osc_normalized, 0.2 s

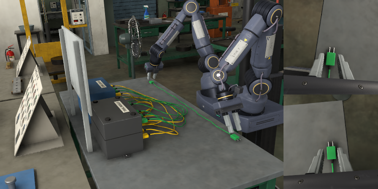R 323 -470 892, 0 -50 -87, -100 0 0, 29. L 318 368 892, -2 50 -87, 100 4 0, 29. Camera 1033 1238 1456, -33 -88 -35, -93 37 -6

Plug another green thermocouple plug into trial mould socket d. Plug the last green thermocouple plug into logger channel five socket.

[-0.006, -0.006, -0.030, 0.000, 0.000, 0.000, 0.48, 0.003, -0.001, -0.035, 0.014, 0.001, -0.042, 0.48]
